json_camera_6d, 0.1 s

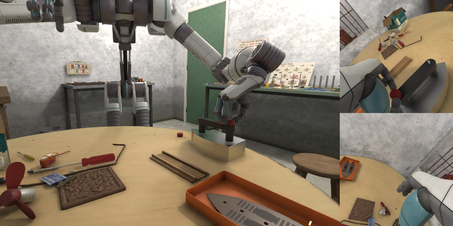R -310 -246 523, 0 98 21, 25 20 -95, 119, tips 21 -14 152, 30 130 154, 6 130 155. L 209 38 671, 1 98 20, 91 -9 40, 9, tips 25 -38 133, 27 -80 135, 9 -55 79. Base. Camera 291, 0 -98 -21
{"right": {"position": [-0.310, -0.246, 0.523], "rotation": [0.967, -0.049, 0.249, 0.254, 0.202, -0.946], "gripper": 0.119, "thumb": [0.021, -0.014, 0.152], "index": [0.030, 0.130, 0.154], "middle": [0.006, 0.130, 0.155]}, "left": {"position": [0.209, 0.038, 0.671], "rotation": [-0.412, -0.179, 0.893, 0.911, -0.094, 0.401], "gripper": 0.009, "thumb": [0.025, -0.038, 0.133], "index": [0.027, -0.080, 0.135], "middle": [0.009, -0.055, 0.079]}, "base": [0.000, 0.000, 0.000]}

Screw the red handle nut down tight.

{"right": {"position": [-0.310, -0.246, 0.523], "rotation": [0.967, -0.050, 0.249, 0.254, 0.202, -0.946], "gripper": 0.119, "thumb": [0.021, -0.014, 0.152], "index": [0.030, 0.130, 0.154], "middle": [0.006, 0.130, 0.155]}, "left": {"position": [0.207, 0.038, 0.670], "rotation": [0.006, -0.208, 0.978, 1.000, -0.002, -0.006], "gripper": 0.000, "thumb": [0.024, -0.041, 0.132], "index": [0.027, -0.075, 0.133], "middle": [0.009, -0.056, 0.079]}, "base": [0.000, 0.000, 0.000]}
